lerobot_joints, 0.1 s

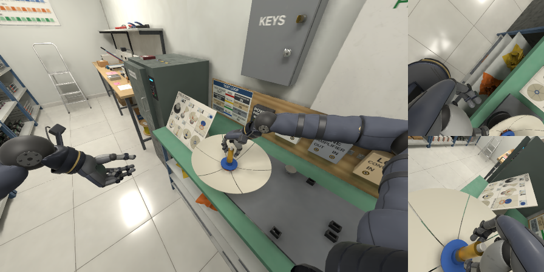R joints 114 68 -121 113 82 -44 22, 524 -276 1035, -1 -1 -100, 89 46 -1, 33, tips 15 22 125, 24 71 126, 6 71 126, -10 40 66, -21 39 59. L joints 63 56 -52 117 -90 75 -25, 505 121 1112, 24 -92 -31, -6 -33 94, 41, tips 15 -19 125, 23 -75 126, 7 -75 125, -10 -40 66, -21 -39 60. Torso joints 743. Base. Camera 133 -26 1469, 76 -24 -61, -30 -95 0
{"right_j1.pos": 113.7, "right_j2.pos": 68.3, "right_j3.pos": -120.9, "right_j4.pos": 113.2, "right_j5.pos": 81.7, "right_j6.pos": -44.0, "right_j7.pos": 21.5, "right_grip.pos": 35, "right_thumb_x.pos": 15.0, "right_thumb_y.pos": 22.5, "right_thumb_z.pos": 124.6, "right_index_x.pos": 23.7, "right_index_y.pos": 71.2, "right_index_z.pos": 125.7, "right_middle_x.pos": 6.0, "right_middle_y.pos": 70.7, "right_middle_z.pos": 125.6, "right_ring_x.pos": -9.8, "right_ring_y.pos": 40.4, "right_ring_z.pos": 65.6, "right_little_x.pos": -21.1, "right_little_y.pos": 39.0, "right_little_z.pos": 59.4, "left_j1.pos": 62.9, "left_j2.pos": 55.8, "left_j3.pos": -51.8, "left_j4.pos": 116.9, "left_j5.pos": -90.0, "left_j6.pos": 75.0, "left_j7.pos": -25.1, "left_grip.pos": 43, "left_thumb_x.pos": 15.1, "left_thumb_y.pos": -18.5, "left_thumb_z.pos": 124.6, "left_index_x.pos": 23.4, "left_index_y.pos": -74.6, "left_index_z.pos": 125.7, "left_middle_x.pos": 6.5, "left_middle_y.pos": -75.3, "left_middle_z.pos": 125.4, "left_ring_x.pos": -9.8, "left_ring_y.pos": -40.5, "left_ring_z.pos": 66.2, "left_little_x.pos": -21.4, "left_little_y.pos": -38.9, "left_little_z.pos": 59.8, "t1.pos": 743.5, "forward.pos": 0.0, "left.pos": 0.0, "turn_left.pos": 0.0}

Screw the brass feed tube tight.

{"right_j1.pos": 110.0, "right_j2.pos": 68.1, "right_j3.pos": -117.2, "right_j4.pos": 106.4, "right_j5.pos": 102.8, "right_j6.pos": -43.7, "right_j7.pos": -13.0, "right_grip.pos": 35, "right_thumb_x.pos": 14.7, "right_thumb_y.pos": 22.0, "right_thumb_z.pos": 124.6, "right_index_x.pos": 23.8, "right_index_y.pos": 71.5, "right_index_z.pos": 125.7, "right_middle_x.pos": 6.0, "right_middle_y.pos": 70.6, "right_middle_z.pos": 125.5, "right_ring_x.pos": -9.9, "right_ring_y.pos": 40.4, "right_ring_z.pos": 65.4, "right_little_x.pos": -20.8, "right_little_y.pos": 38.9, "right_little_z.pos": 59.5, "left_j1.pos": 63.0, "left_j2.pos": 55.8, "left_j3.pos": -51.8, "left_j4.pos": 116.9, "left_j5.pos": -90.0, "left_j6.pos": 75.0, "left_j7.pos": -25.1, "left_grip.pos": 43, "left_thumb_x.pos": 15.1, "left_thumb_y.pos": -18.4, "left_thumb_z.pos": 124.7, "left_index_x.pos": 23.4, "left_index_y.pos": -74.6, "left_index_z.pos": 125.7, "left_middle_x.pos": 6.5, "left_middle_y.pos": -75.3, "left_middle_z.pos": 125.4, "left_ring_x.pos": -9.9, "left_ring_y.pos": -40.6, "left_ring_z.pos": 66.0, "left_little_x.pos": -20.7, "left_little_y.pos": -38.9, "left_little_z.pos": 59.2, "t1.pos": 743.5, "forward.pos": 0.0, "left.pos": 0.0, "turn_left.pos": 0.0}
